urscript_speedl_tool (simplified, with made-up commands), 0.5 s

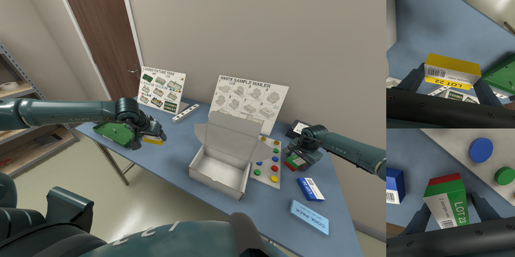R 508 531 377, 24 97 9, -37 1 93, 76. L -171 393 411, 11 90 42, -97 0 24, 86. Base. Head 18 40. Camera 558, 0 65 76, 100 0 0

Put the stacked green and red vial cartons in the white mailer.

right: speedl(in_tool([0.003, 0.001, 0.006, 0.00, 0.00, 0.00]), a=5)
right: rq_move(171)
left: speedl(in_tool([0.000, 0.000, 0.000, 0.00, 0.00, 0.00]), a=5)
left: rq_move(78)
set_base([0.000, 0.000, 0.000])
set_head([0.00, 0.00])
